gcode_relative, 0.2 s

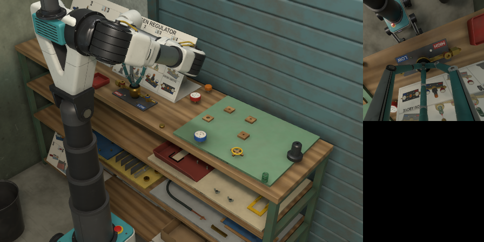R 426 136 932, 0 0 -100, 80 59 0, 10, tips 0 -11 198, 9 6 199, -9 6 199. Base. Camera -761 -1120 1971, 62 52 -59, 64 -77 1

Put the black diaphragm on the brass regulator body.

G91 G1 X0.8 Y0.2 Z-3.5 A0.0 B0.0 C0.0 S0.0
